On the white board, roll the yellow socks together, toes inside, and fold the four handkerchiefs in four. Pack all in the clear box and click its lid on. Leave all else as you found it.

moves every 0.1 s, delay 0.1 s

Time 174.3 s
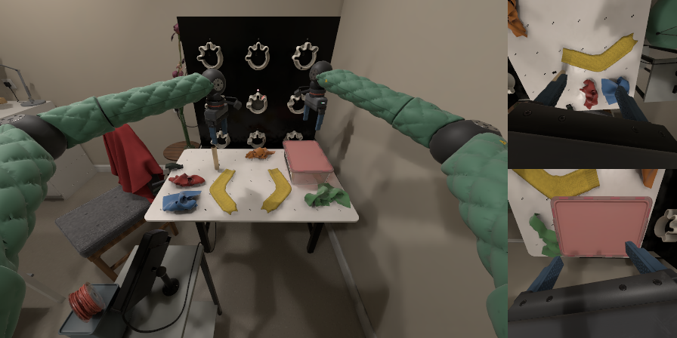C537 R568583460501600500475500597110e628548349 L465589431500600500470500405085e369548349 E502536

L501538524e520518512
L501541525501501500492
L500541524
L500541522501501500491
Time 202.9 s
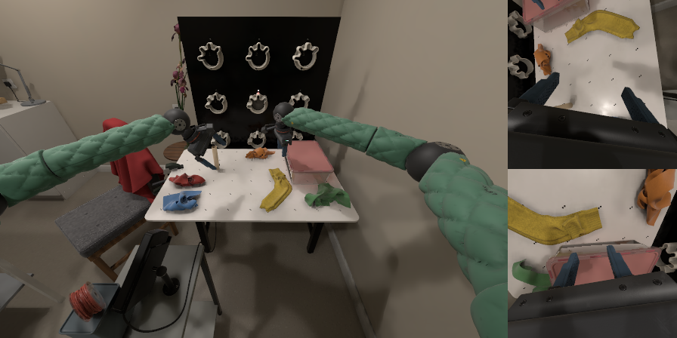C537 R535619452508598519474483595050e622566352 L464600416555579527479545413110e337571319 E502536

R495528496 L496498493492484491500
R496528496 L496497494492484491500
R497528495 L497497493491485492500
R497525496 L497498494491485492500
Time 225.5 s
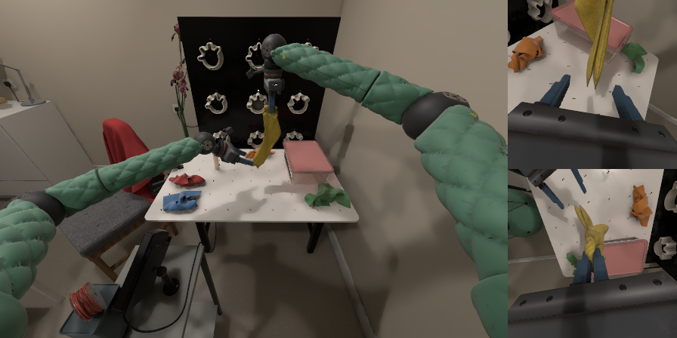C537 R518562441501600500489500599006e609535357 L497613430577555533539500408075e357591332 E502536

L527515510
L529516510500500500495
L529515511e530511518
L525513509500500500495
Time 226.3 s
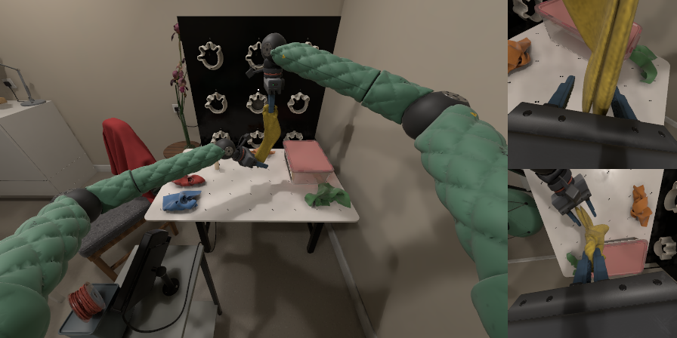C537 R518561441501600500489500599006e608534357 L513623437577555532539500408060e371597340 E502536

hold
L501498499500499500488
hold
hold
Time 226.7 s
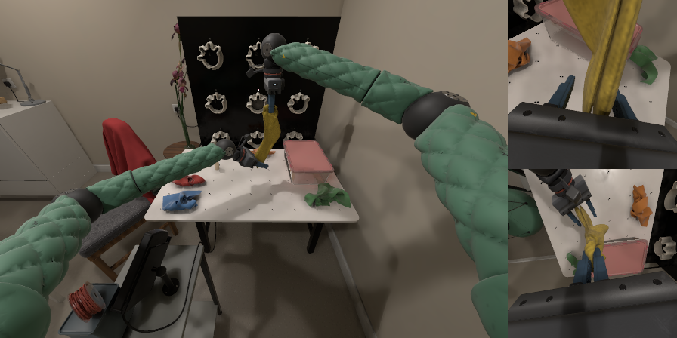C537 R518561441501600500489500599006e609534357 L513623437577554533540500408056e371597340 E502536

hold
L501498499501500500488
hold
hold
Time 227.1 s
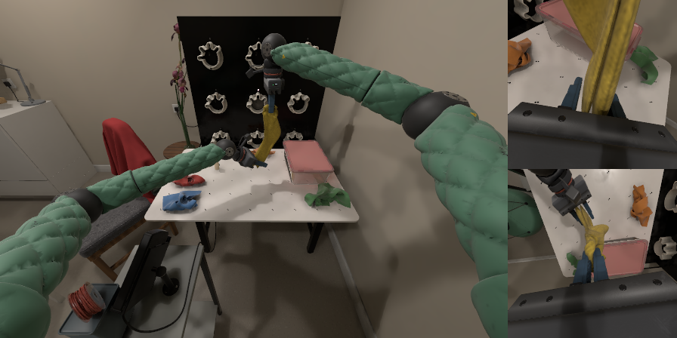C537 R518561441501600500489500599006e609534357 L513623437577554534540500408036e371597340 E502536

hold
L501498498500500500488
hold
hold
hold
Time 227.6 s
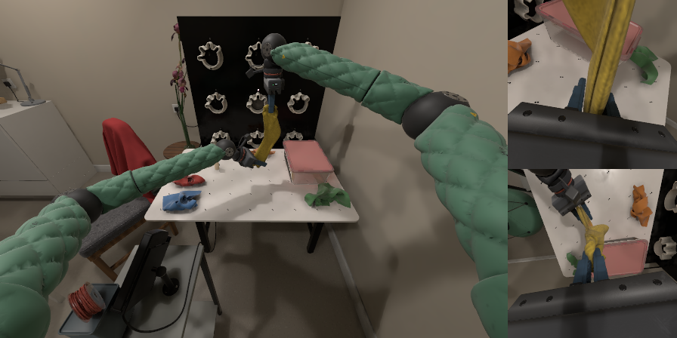C537 R518561441501600500489500599006e609534357 L513623437577554534540500408024e371597340 E502536

L501499499500500500488
hold
hold
hold
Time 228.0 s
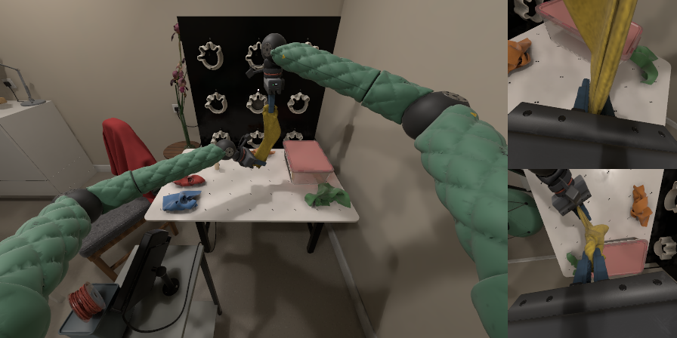C537 R518561441501600500489500599006e609534357 L513623437577554533540500408012e371597340 E502536

L501498499500500501488
hold
hold
hold
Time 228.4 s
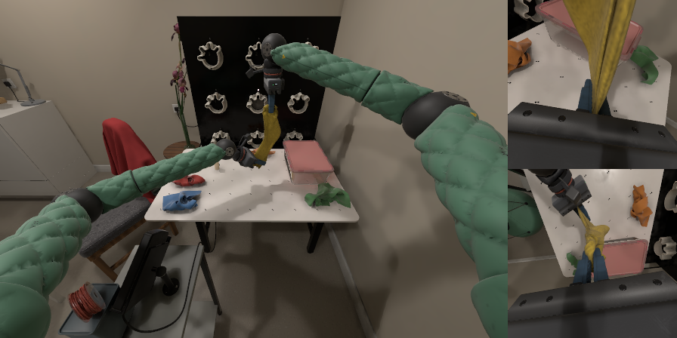C537 R518561441501600500489500599006e609534357 L513623437577555533540500408004e371597341 E502536

hold
hold
hold
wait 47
L501498499506505502500
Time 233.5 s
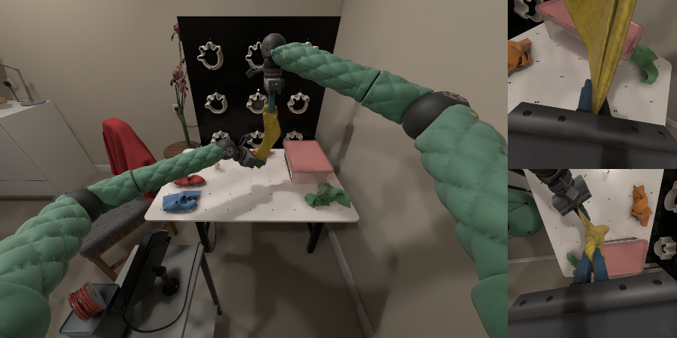C537 R518561441501600500489500599006e609534357 L513623437577555533540500408004e371597341 E502536

L501497499512509505500
L501497500515510506500
L501497500515510507500
L501498500515511507500e506498504
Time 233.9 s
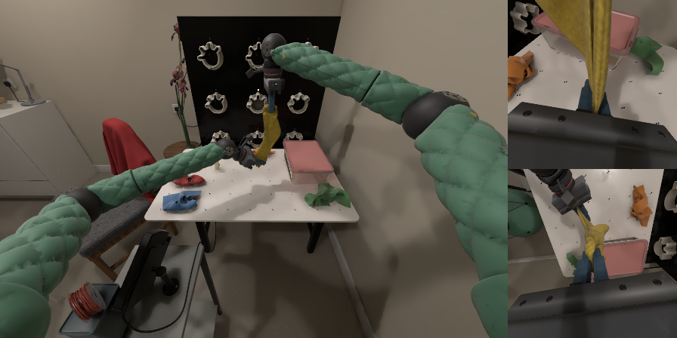C537 R518561441501600500489500599006e609534357 L513623438577555533524523406004e371597341 E502536

L501497500515511506500
L501497500516510506500
L501497500515510507500
L501496500516510507500
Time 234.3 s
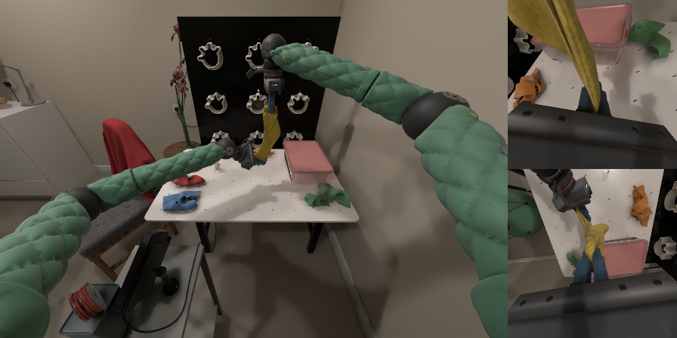C537 R518562441501600500489500599006e609535357 L513623438577554534510542410004e371595341 E502536

L501496500515510507500
L501497500515510506500
L501496500515511506500
L501497500515511507500e506500504
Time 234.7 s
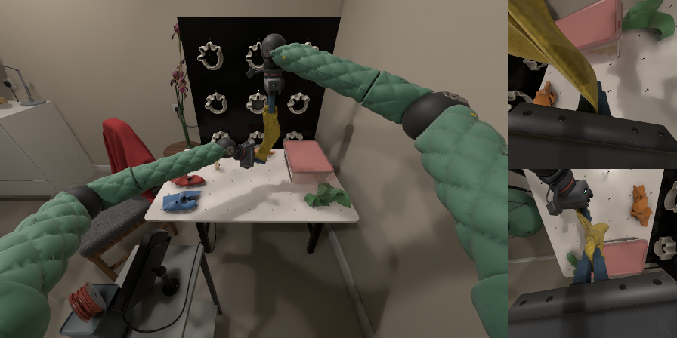C537 R518562441501600500489500599006e609535357 L513622438577554534492560421004e371595341 E502536

L501496500515510507500
L501496500516510507500
L501497500516510507500
L501497500515510507500
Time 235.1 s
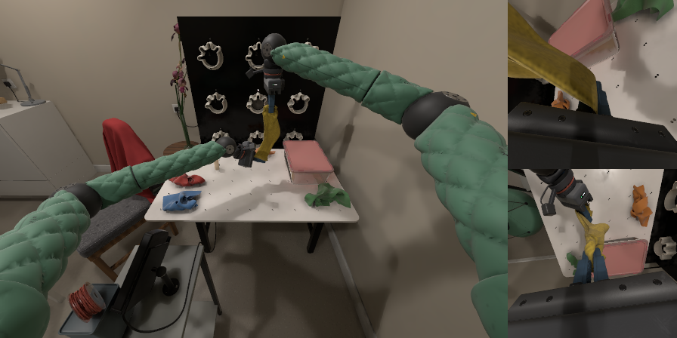C537 R518561441501600500489500599006e609534357 L513621439577554535476574438004e371593342 E502536

L502497500515510507500e507498505
L502497500515510507500
L501496500515510507500
L501496500515510507500
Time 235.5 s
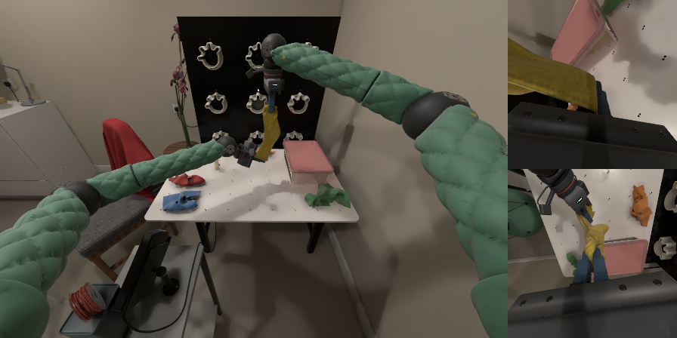C537 R518562441501600500489500599006e609535357 L514621440576554535460582459004e371592343 E502536

L501496500515510507500
L502496501515510507500
L502495501515510507500
L502496500515510507500
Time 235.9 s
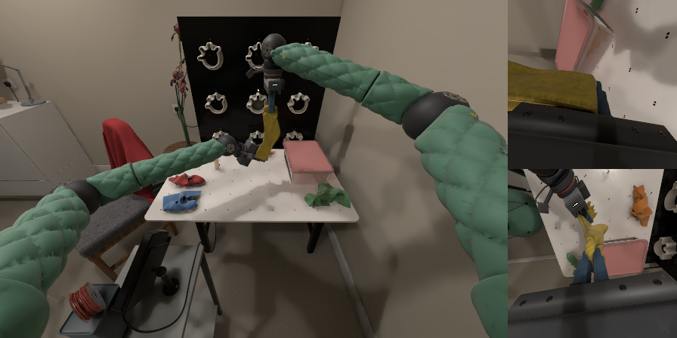C537 R518562441501600500489500599006e609535357 L514620440576554536448584483004e372591343 E502536

L501496500515510507500e505498504
L501496500515510507500e505498504
L501496500515509507500e506499504
L502496500516510507500e506499504
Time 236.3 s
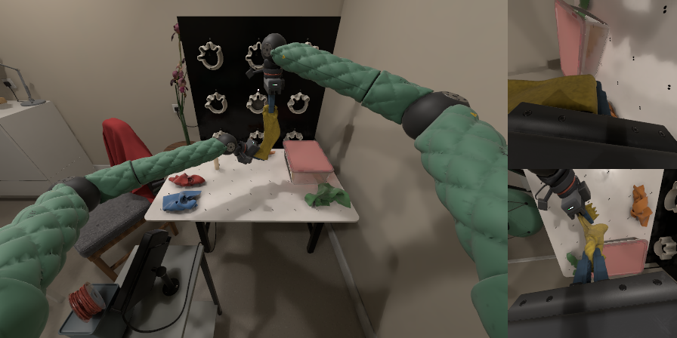C537 R518561441501600500489500599006e609534357 L514619441576554537439579508004e371589344 E502536

L502495500516510507500e506499504
L501495500515510507500
L502496500514509508500
L502496500515509508500
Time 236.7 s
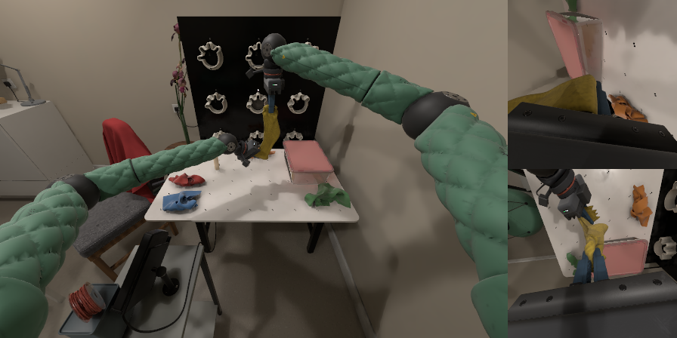C537 R518561441501600500489500599006e609534357 L514617442575554538435568533004e372587345 E502536

L502495499515509507500
L502495499515509507500
L502495500515510508500
L502495500515510508500
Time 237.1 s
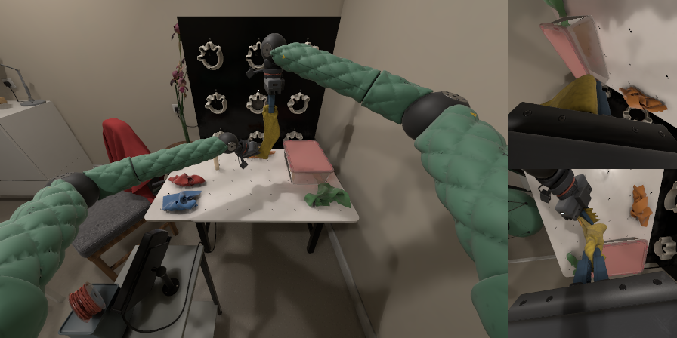C537 R518561441501600500489500599006e609534357 L515616442575554539434552555004e372585345 E502536

L502495500515509508500
L502495499515509508500
L503495499515510508500e506495505
L502496499515510508500
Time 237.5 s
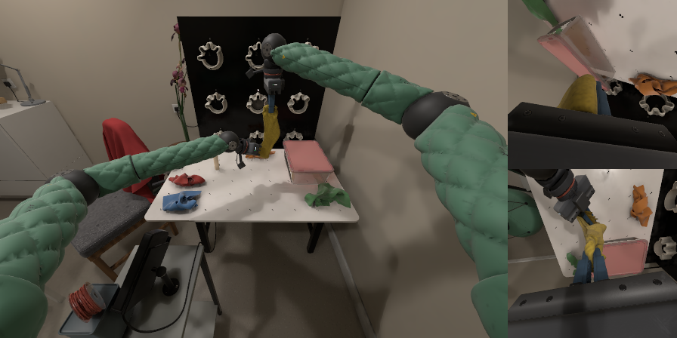C537 R518561441501600500489500599006e609534357 L515615442574554540439529574004e372583346 E502536

L502495500515509508500
L502495500515509508500
L502495499514509508500
L502496499514509508500
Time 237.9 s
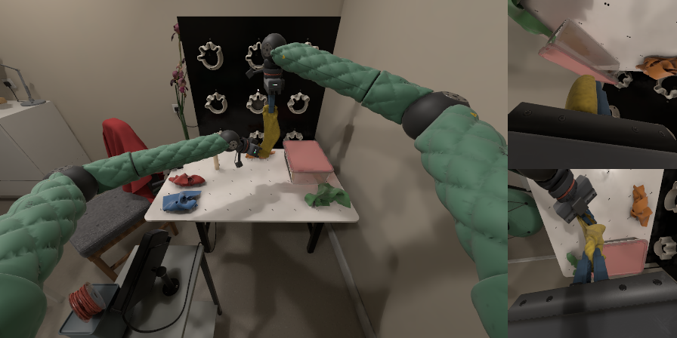C537 R518562441501600500489500599006e609534357 L516613443574553542446509584004e372580347 E502536

L502495499515509508500
L502495499515509508500
L502495500515509508500
L502495500515509509500
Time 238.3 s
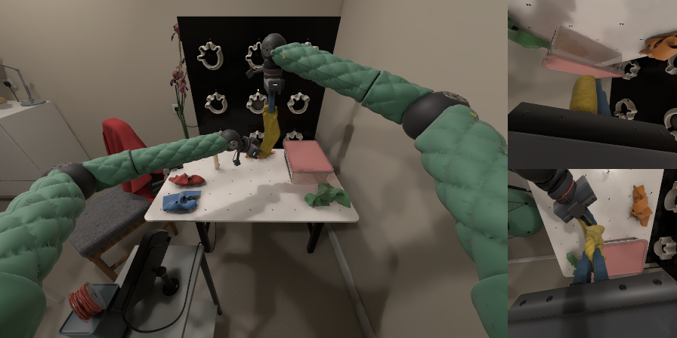C537 R518561441501600500489500599006e609534357 L516612443573553543458485589004e372578347 E502536

L502496499514509508500e506494505
L502497499509506505500
hold
hold
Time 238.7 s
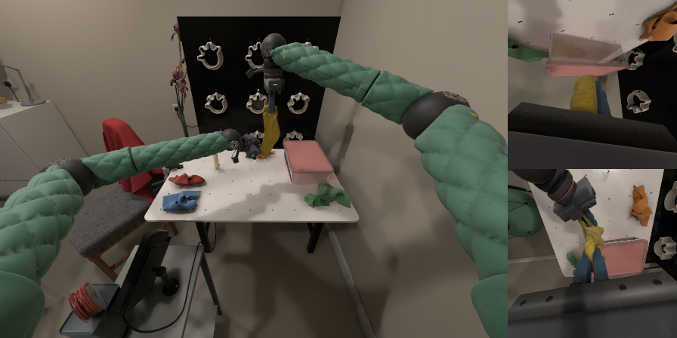C537 R518561441501600500489500599006e609534357 L516611443573553544467471590004e372576348 E502536

L501498498
hold
hold
L501498498
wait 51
L501497498506503504500
L502496499511507507500
L502495499514508508500
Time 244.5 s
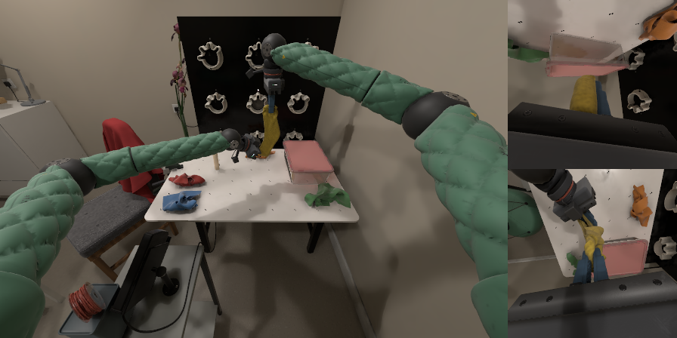C537 R518561441501600500489500599006e609534357 L516611443572553545470466589004e372575348 E502536

L502496500514508508500
L502496499514507508500
L502495500514507508500
L501495499514507508500
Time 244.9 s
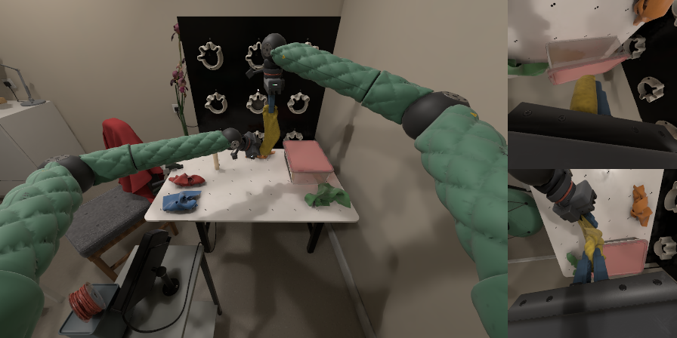C537 R518561441501600500489500599006e609534357 L517610444572552547484447583004e372573348 E502536

L501495500514507508500
L501496500514506508500
L502496499514506508500e507495505
L502496499514505508500e505493504
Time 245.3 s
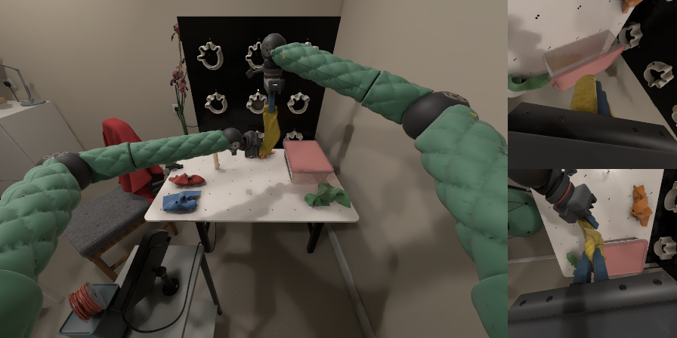C537 R518561441501600500489500599006e609534357 L517608444570550551500429570004e372570349 E502536

L502495499514505508500e507495505
L502495499514506508500
L502495500514506509500
L501495500514505509500
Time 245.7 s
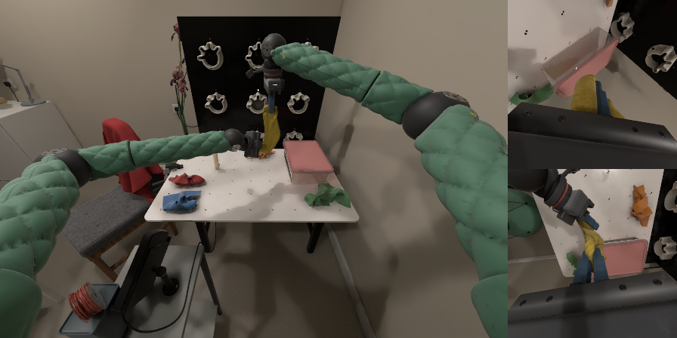C537 R518561441501600500489500599006e609534357 L517607445569548555514417554004e372568349 E502536

L501496500514505509500
L501496500514505509500
L502495499514505509500
L502495499514505509500
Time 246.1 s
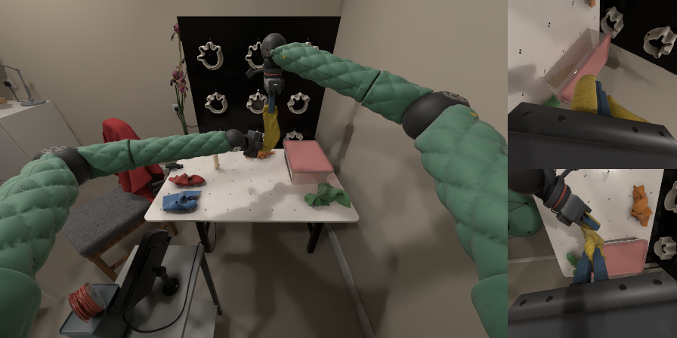C537 R518561441501600500489500599006e609534357 L517605445567545559529411536004e372567349 E502536

L502495499514505509500
L502495500514505510500
L502495500514505510500
L501495500514505510500
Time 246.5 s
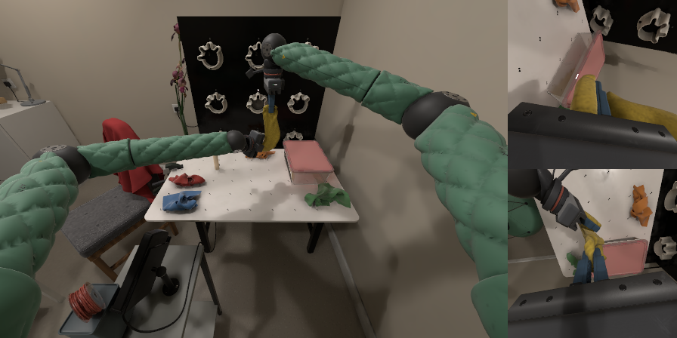C537 R518561441501600500489500599006e609534357 L518604446565542563542411516004e372565350 E502536

L501496500514506510500
L501496500513505510500
L502495499513505511500
L502495499514505511500
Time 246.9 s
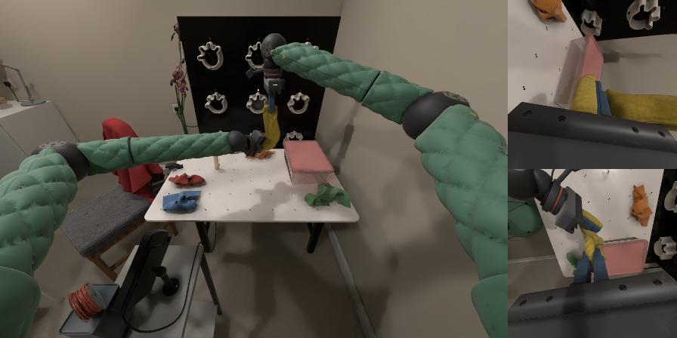C537 R518561441501600500489500599006e609534357 L518603446564540566554416499004e373563350 E502536

L502494500514505511500
L502496500514505511500
L502495499513505511500
L502496499514505511500
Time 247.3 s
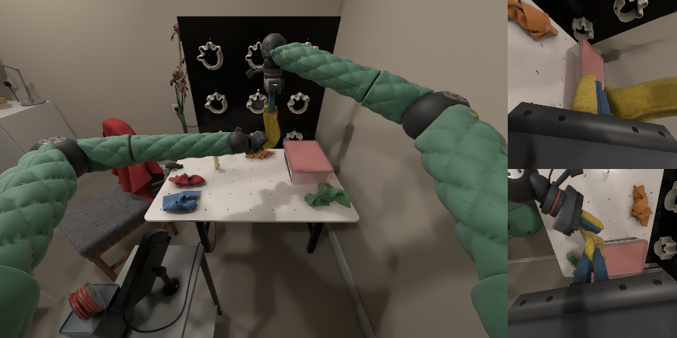C537 R518561441501600500489500599006e609534357 L519601447563537569567429477004e373560351 E502536

L501494500514504510500
L501495500514504511500
L501495500514504511500
L502494500514504511500
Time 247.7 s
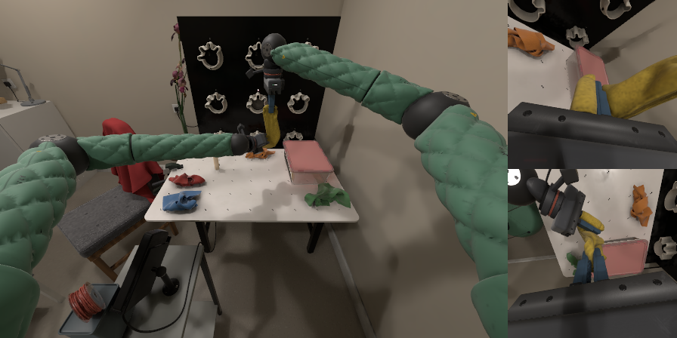C537 R518561441501600500489500599006e609534357 L519600447562533571574444462004e374558351 E502536

L502495500514504511500
L502494500514504512500
L501495500514504512500
L501494500514503512500
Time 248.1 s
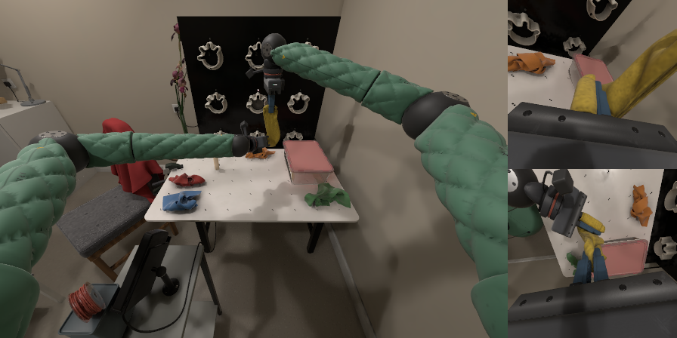C537 R518562441501600500489500599006e609534357 L519598447561529574578464449004e374556352 E502536

L502495500515503512500
L502495500514503512500
L502495500514504512500
L502494499514504512500
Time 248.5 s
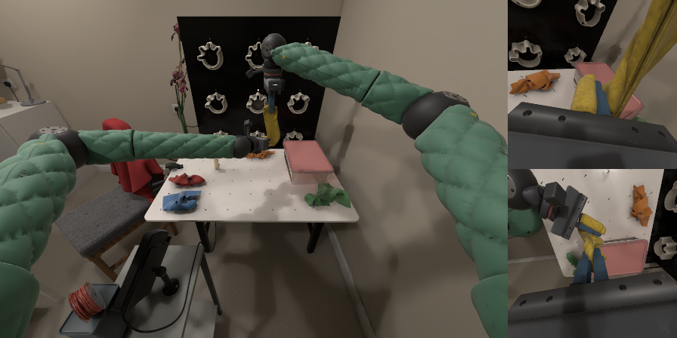C537 R518562441501600500489500599006e608534357 L519597448560524576580488441004e375553352 E502536

L502495499514504512500
L502494500514503512500
L502494500513503512500
L502496499509502508500
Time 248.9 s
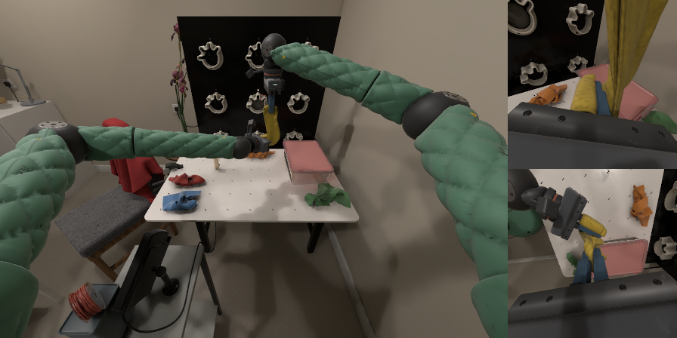C537 R518562441501600500489500599006e609534357 L520595448560519578576517437004e377550353 E502536

hold
hold
hold
hold
hold
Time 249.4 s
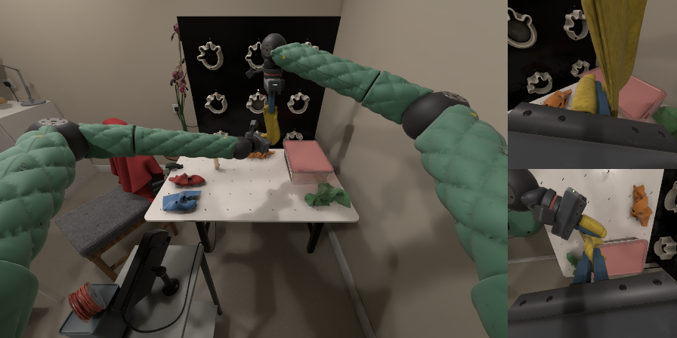C537 R518562441501600500489500599006e609534357 L520594448560518578575520437004e377549353 E502536

hold
L501496500506502505500
L502494500511503510500
L503493500514504512500
L504492500515505512500
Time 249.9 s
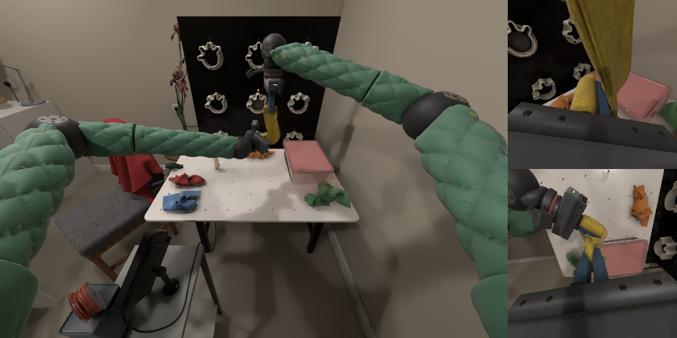C537 R518562441501600500489500599006e609534357 L521593449561516578570536438004e378547354 E502536

L503491500515505512500
L502491499515505512500
L501492499515505512500
L501492499515505511500
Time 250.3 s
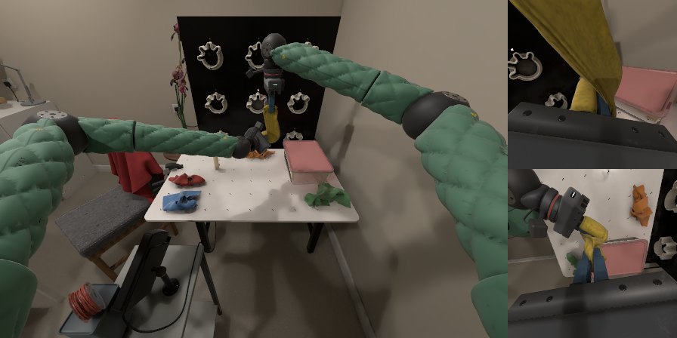C537 R518561441501600500489500599006e608534357 L521590449564510576558559443004e378544354 E502536

L501492499516505511500
L502492498516505511500
L502492499516505511500
L502492499516505511500
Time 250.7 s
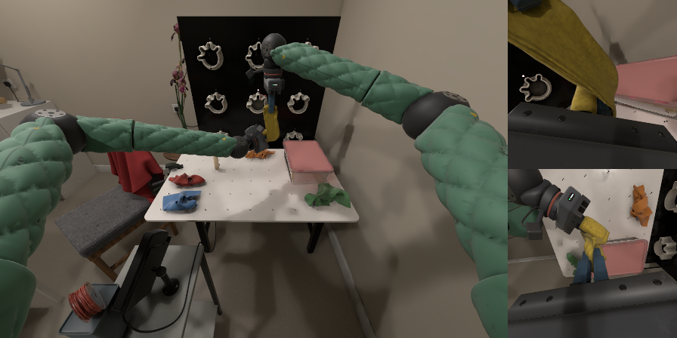C537 R518561441501600500489500599006e609534357 L522588449568504573543578455004e378544353 E502536

L501493499515505511500
L501492498516505511500
L502492498516505511500
L502493498515505510500e503508502
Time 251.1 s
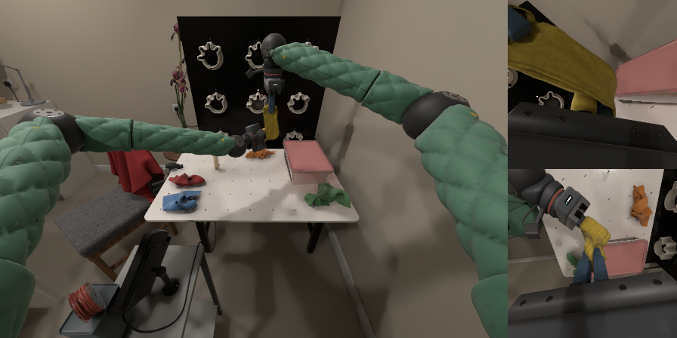C537 R518561441501600500489500599006e609534357 L522585449573500568528592471004e377544353 E502536

L502493499515505510500
L502493499516504510500
L502494498516504511500
L502493498516504511500
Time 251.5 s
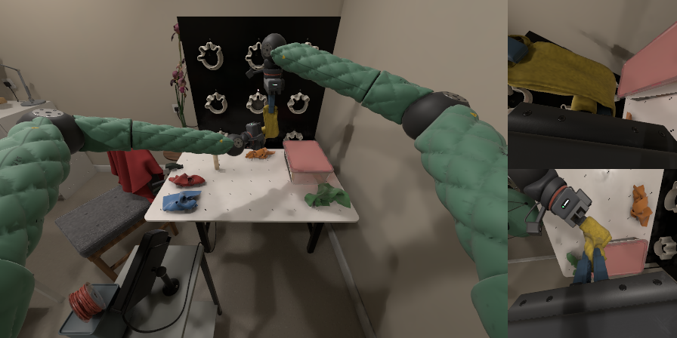C537 R518562441501600500489500599006e609534357 L523583449578497563510599493004e377544353 E502536

L502493498515504511500
L502493498515503511500
L502493498514503511500
L503493498515504511500
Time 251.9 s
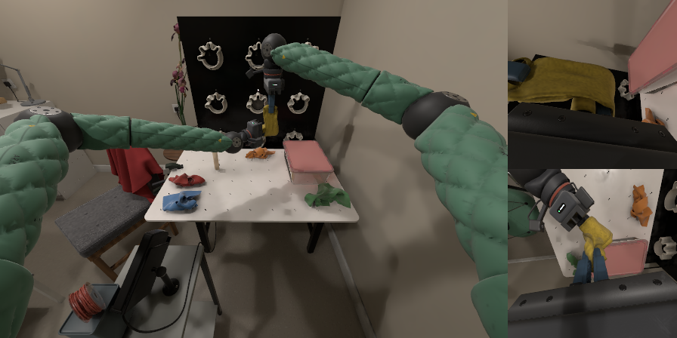C537 R518562441501600500489500599006e609534357 L523582449581496559497599510004e377541353 E502536

L502494498515504511500e507503504
L502493498515504510500e507502504
L502492498516504510500e506500503
L502492498516504510500e508499504
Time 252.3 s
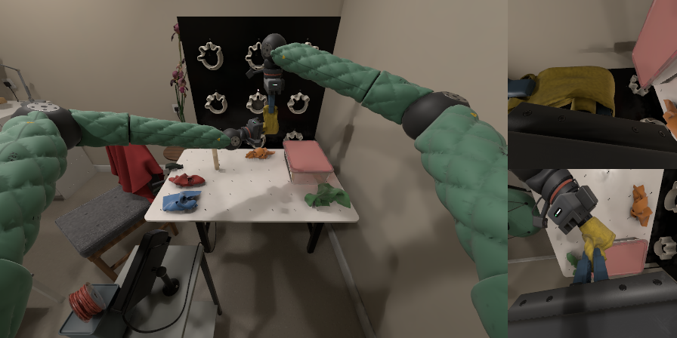C537 R518562441501600500489500599006e609535357 L523580449585497553484593532004e377540353 E502536

L502493497516503509500e508499504
L503492497516503509500e510496505
L503493497516504509500e511493505
L502493498516504509500e512491505
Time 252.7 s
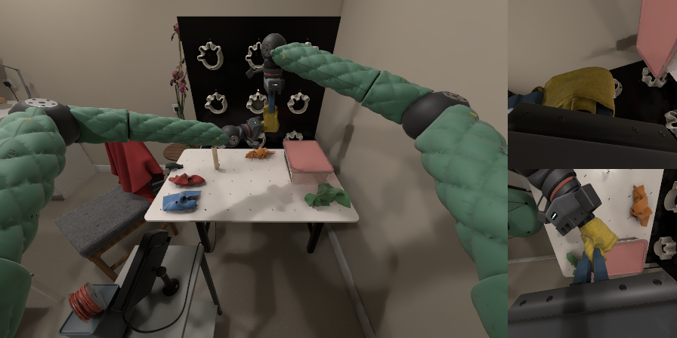C537 R518562441501600500489500599006e609534357 L524577449588496547474580555004e378537353 E502536

L502493498517504509500e513489505
L503493498517504509500
L503493498517504508500
L502494498517503508500
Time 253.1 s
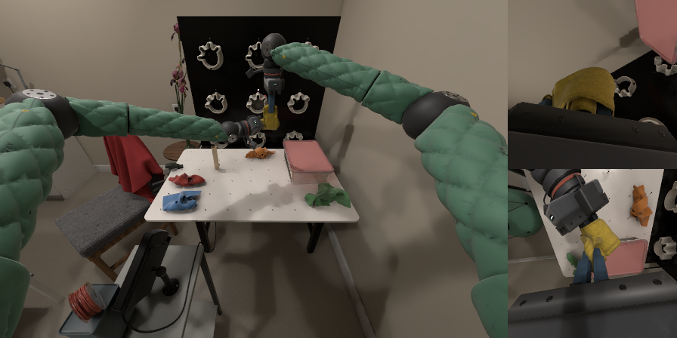C537 R518561441501600500489500599006e609534357 L524575449591497542469563571004e379532353 E502536

L502494498517503507500
L502494498517503507500
L502494498517503507500
L501495498517502507500e512495505
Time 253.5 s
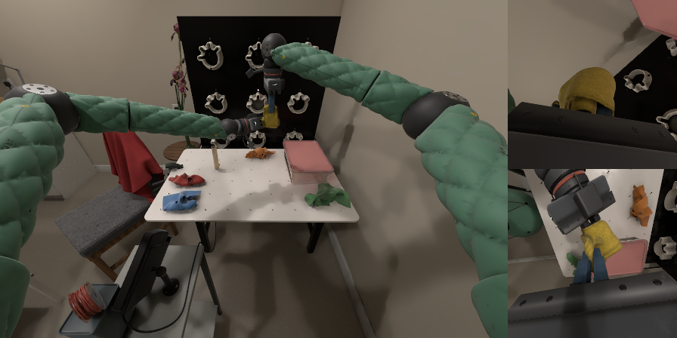C537 R518561441501600500489500599006e609534357 L525573449593496537467542585004e381530353 E502536

L501495498517502507500
L501495498517503507500
L502496499517503507500
L502497499517502507500
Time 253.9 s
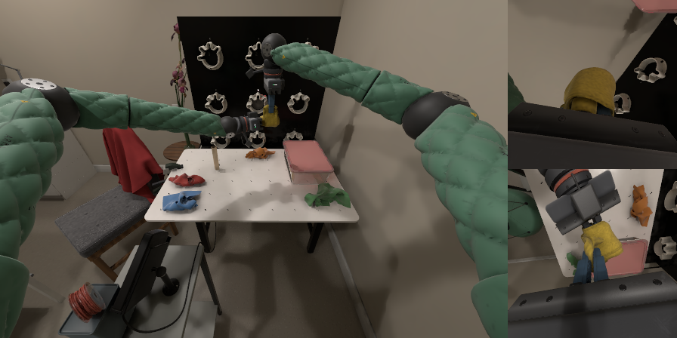C537 R518561441501600500489500599006e609534357 L525572449594497533468517593004e382527353 E502536

L501499498511501505500
hold
L501498498
hold
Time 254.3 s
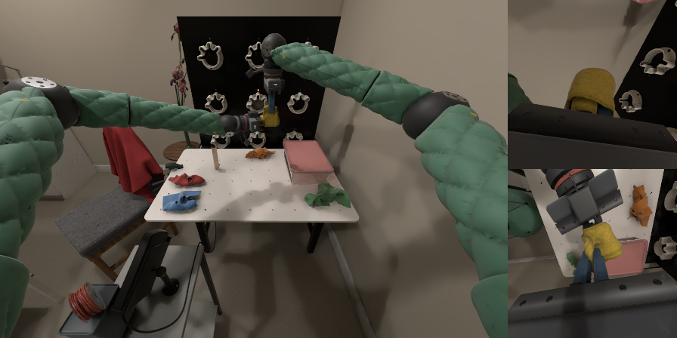C537 R518562441501600500489500599006e609534357 L525572449595498532468507595004e382527353 E502536

hold
hold
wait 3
R501500501500496501500
R501502503500492501500
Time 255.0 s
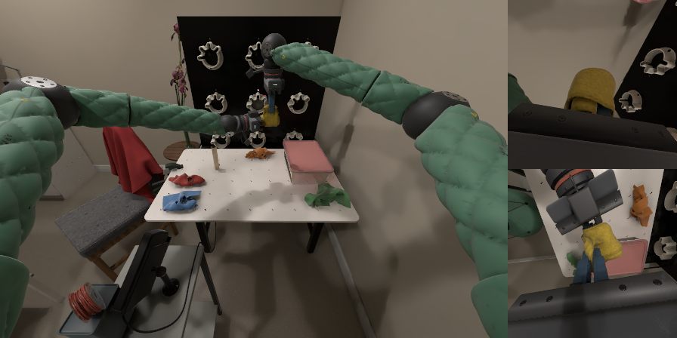C537 R518562441500600500488500599006e609535357 L525572449595498532468507595004e382527353 E502536

R501504506500490500500
R500505507500490500500
R500505506500490500500
R500504504500491500506
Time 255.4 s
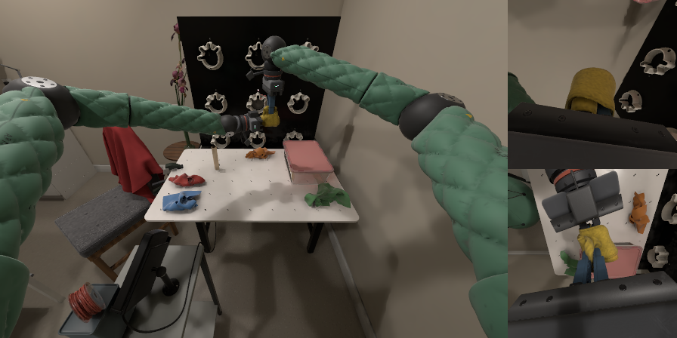C537 R518564444500600500474500596006e607536357 L525572449595498532468507595004e382527353 E502536

R501501502500494500500
hold
R501499499
hold
hold
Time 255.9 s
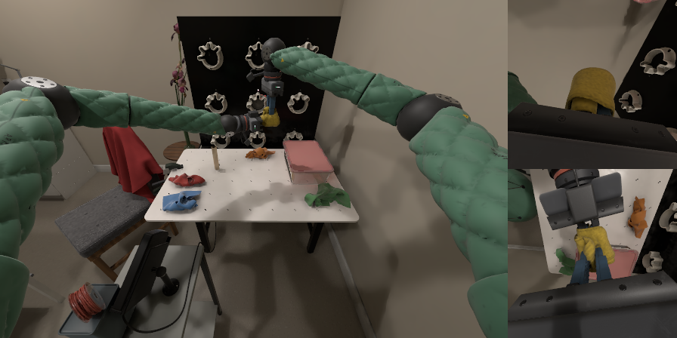C537 R518565445500600500469500595012e606536358 L525572449595498532468507595004e382527353 E502536

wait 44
R501498499500500500509
R500498499
R500499500501500500519
R499499502
R499498504500500500509
